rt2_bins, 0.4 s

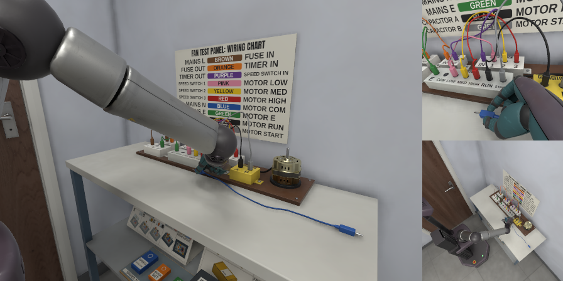R 588 -138 43, 2 70 -72, 100 -3 0, 0, tips 15 35 125, 16 58 126, 7 43 68, -10 40 60, -21 40 54. Base. Camera 107 -543 302, 77 59 -25, 60 -80 0

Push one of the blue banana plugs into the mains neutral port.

0 128 128 128 128 128 128 255 128 128 128 128 128 128 128 128 125 128 129 126 127 129 127 128 128 128
